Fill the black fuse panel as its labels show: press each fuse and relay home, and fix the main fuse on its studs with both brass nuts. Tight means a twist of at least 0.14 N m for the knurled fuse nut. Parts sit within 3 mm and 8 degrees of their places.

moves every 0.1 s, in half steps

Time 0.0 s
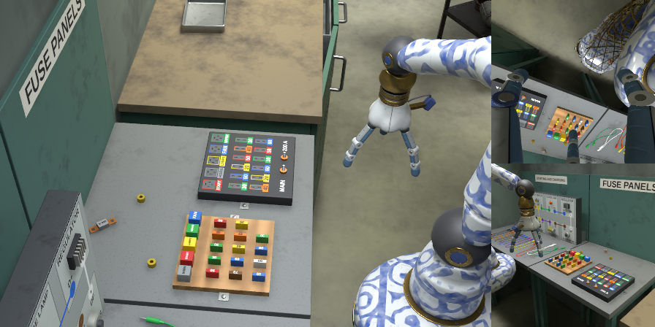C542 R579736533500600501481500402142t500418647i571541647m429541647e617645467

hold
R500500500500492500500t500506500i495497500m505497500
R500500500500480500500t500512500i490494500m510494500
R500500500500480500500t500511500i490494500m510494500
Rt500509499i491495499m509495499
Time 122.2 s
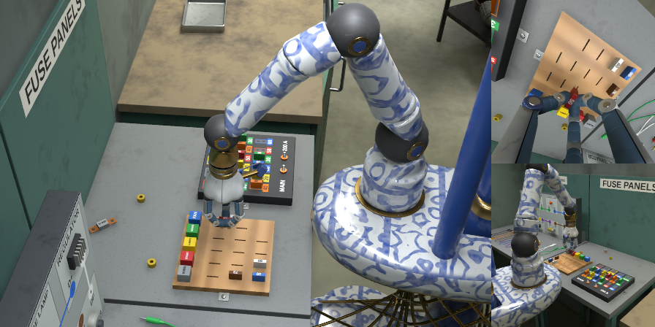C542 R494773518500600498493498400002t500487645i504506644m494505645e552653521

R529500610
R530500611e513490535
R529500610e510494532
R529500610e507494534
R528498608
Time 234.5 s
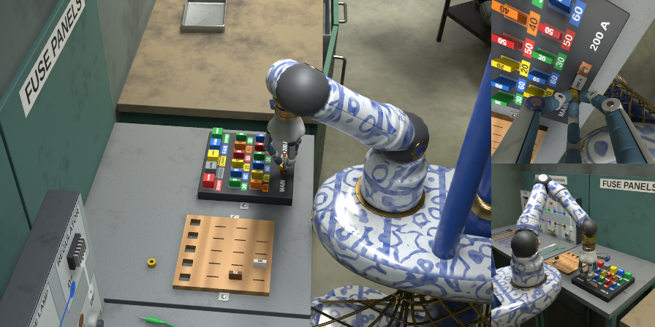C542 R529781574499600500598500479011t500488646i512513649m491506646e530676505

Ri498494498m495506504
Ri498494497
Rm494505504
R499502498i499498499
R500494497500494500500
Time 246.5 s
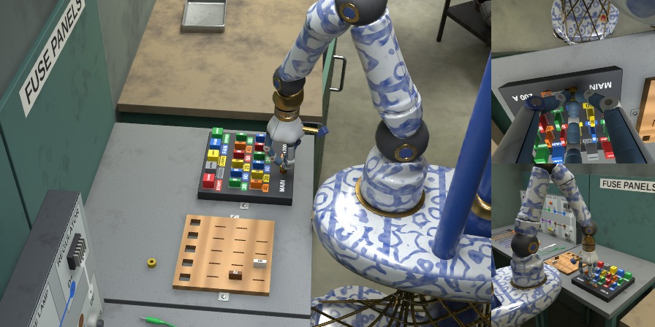C542 R528781574499600500424500435006t500488646i511505647m492506645e557650541

R502510499500612497500i498501501m494500504e473510475
R503510500500612500500e474510477
R502510499500610500500i498502500
R502510499500610497500m493501504
R502510499499610498500t500500499
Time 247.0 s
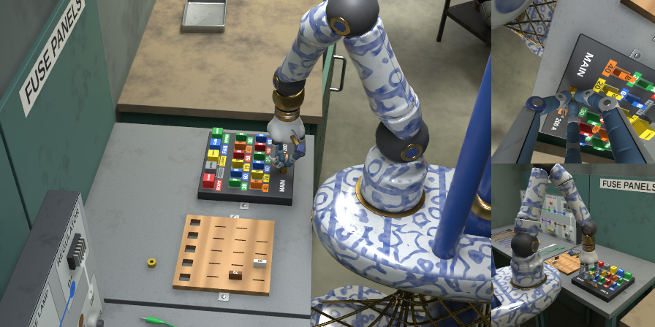C542 R528781574499600500405499530005t500488647i510505647m492505646e552652534

R502510499499610498500i499503499m492502504
R502510499499610498500e466522466
R500510497499610498500i499502500m491502505e462526461
R500510497499612498500i500501500
R500510497499610498500i501499500m490503505
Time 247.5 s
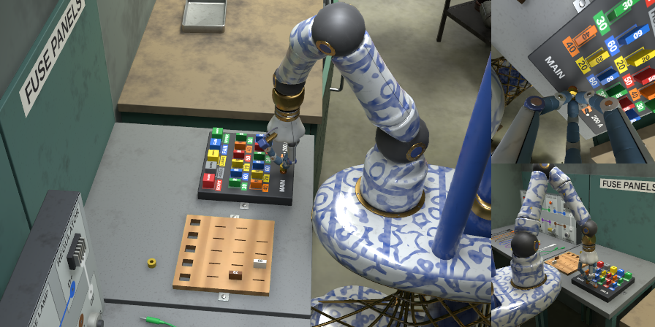C542 R529781575500600500474500597005t500488646i509508646m492504645e546656525

R499510496500610500500
R499510496500610500500m489504506e463532462
R499510496500610500500i500499500e461538462
R499510498500610500500m489504506e462538463
R499510498498610501500m488504506e465540468
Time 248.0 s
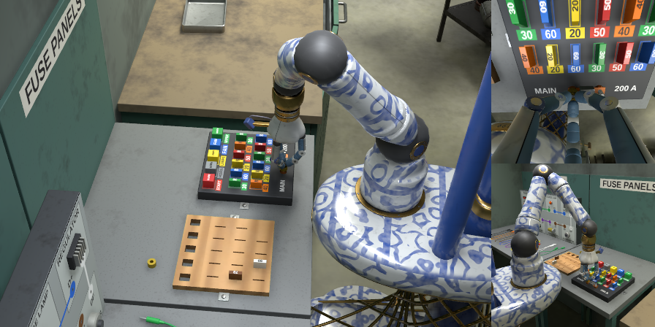C542 R529781574500600500567499574006t500488646i510506646m492505646e537664514

R499510498500610503500e466542470
R499510498501610502500
R496510498500610500500m487505506
R496510498500610500500
R497510500500604500500m487505506
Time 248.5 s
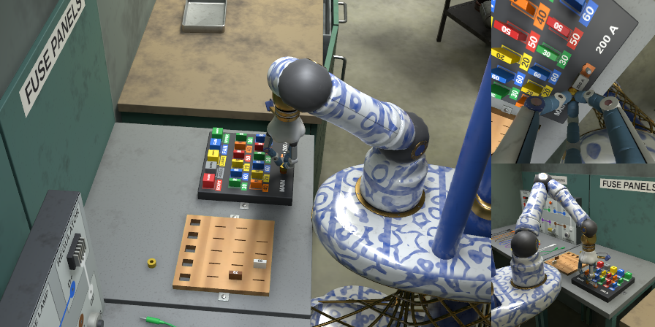C542 R529781574500600500599500484006t500488646i510506646m491505646e531674506

R499512498500566500500m487505506
hold
hold
hold
R497502500m486506506e500506493
R497494500501494502500e504500492
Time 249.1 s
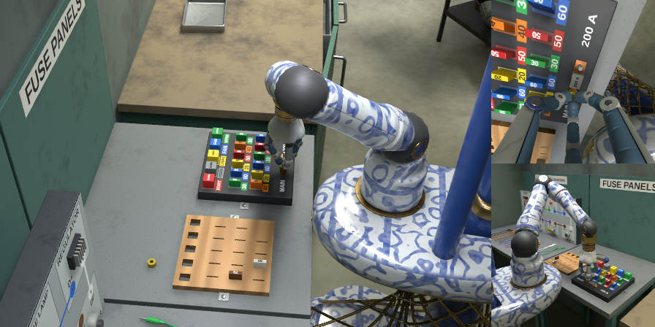C542 R529781574500600500594500465007t500488646i510506646m490506647e529677504

R499494498501456502500m486505506
R502494499500416500500m505498498
R500498500500396500500m511496495
R500498500500392500500m511496495
R500498500500390500500e529462531
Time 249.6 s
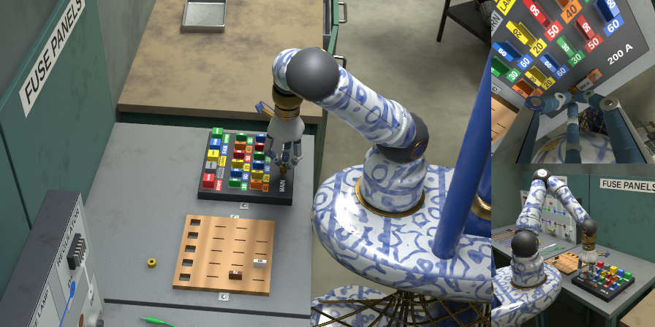C542 R528780574500600500594500535009t500488646i510506646m487507648e535668509

R500498500500392500500
R500498500500392500500
R500498500498392501500e531464540
R500500500498390501500
R500500500500392500500
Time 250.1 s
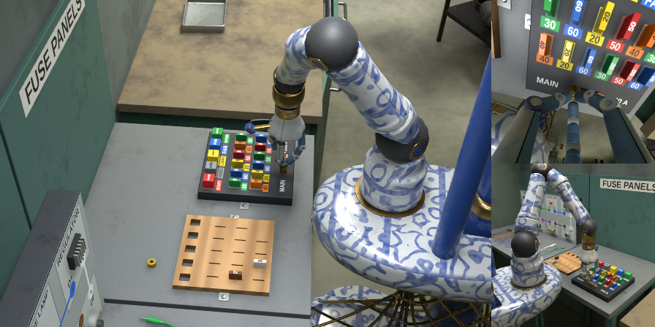C542 R528780574500600500521500598008t500488646i510506646m489506647e543659519

R500498500500390500500
R500498500500392500500
R498498501500392500500e526482536
R500498503500392500500
R500498500498392501500
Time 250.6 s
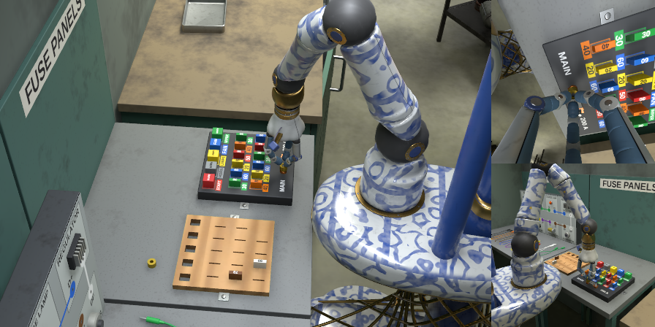C542 R528779574500600500429500571008t500488646i510506646m489506647e551652529

R500498500498392501500
R500500500500390500500e517492524
R500500500500392500500
R500498500500392500500
R501498502500392500500
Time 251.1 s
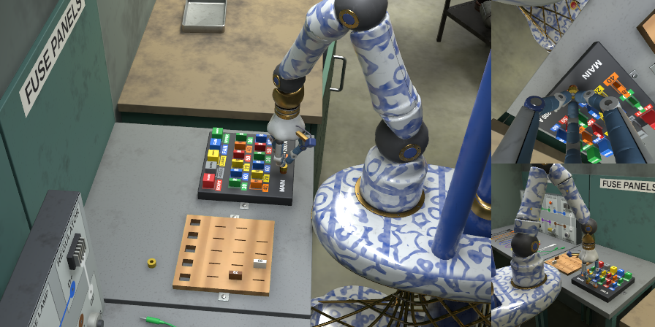C542 R528779574499600500402500478008t500488646i510506646m489506647e557650537

R500500500500392500500
R499498498500392500500
R500498500500392500500e508498511
R501498502500394500500
R500500500500392500500
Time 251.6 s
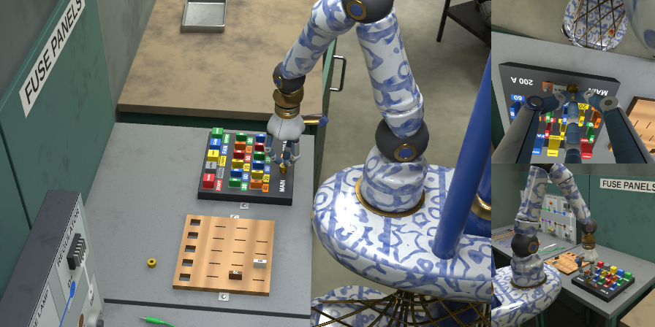C542 R528779574500600500466500406008t500488646i510506646m489506647e560649542

R500498500498392501500
R500498500498392501500
R500500500500398500500
R500500500500436500500
R500498500500478500500
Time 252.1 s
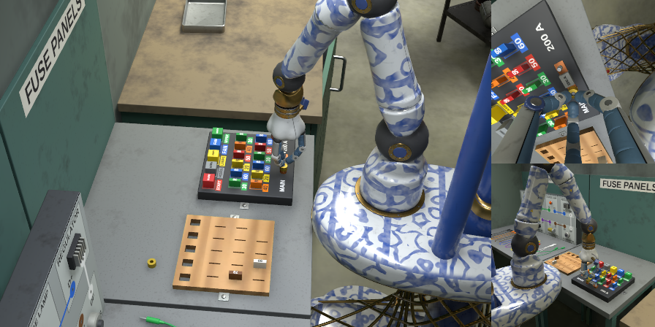C542 R528779574500600500550500414008t500488646i510506646m489506647e563648545

R500498500500496500500
R500500500
hold
R500502500
R501510502
